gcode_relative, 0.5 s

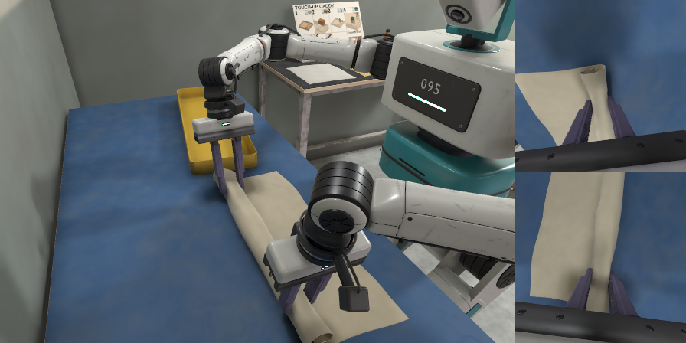R 527 -146 34, -1 26 -96, 100 -1 -1, 32. L 530 191 35, -1 -26 -97, 100 -2 0, 33. Base. Camera 726 496 507, -32 -78 -54, -93 38 0

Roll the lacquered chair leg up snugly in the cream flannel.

T1 G91 G1 X84.2 Y-0.9 Z-0.2 A0.0 B-0.1 C1.7 S22.3
T2 G91 G1 X72.9 Y-0.3 Z0.5 A0.1 B0.0 C1.9 S1.4
